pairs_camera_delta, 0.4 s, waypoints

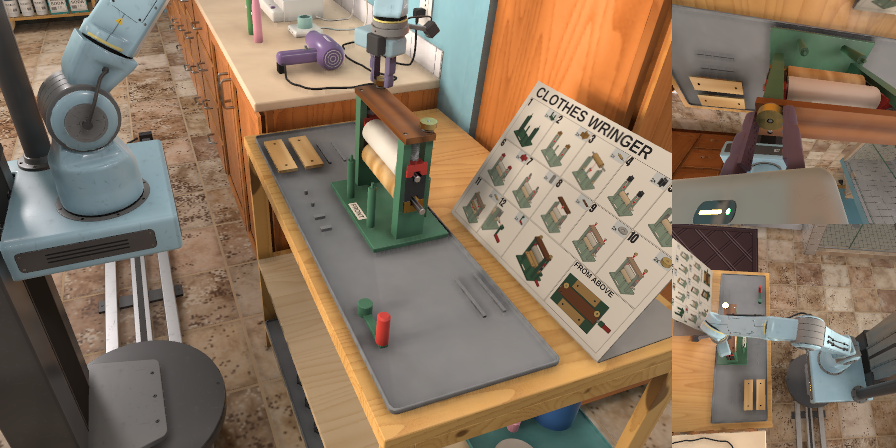R 98 -279 1062, 0 80 59, 62 46 -63, 28. Base. Camera 644, 1 -81 -58

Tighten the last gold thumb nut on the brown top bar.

position x=-11 y=+2 z=-3 rotation rx=-0.2 ry=+37.4 rz=+26.9 grip=-10 | base forward=+0 left=+1 turn_left=+0.0
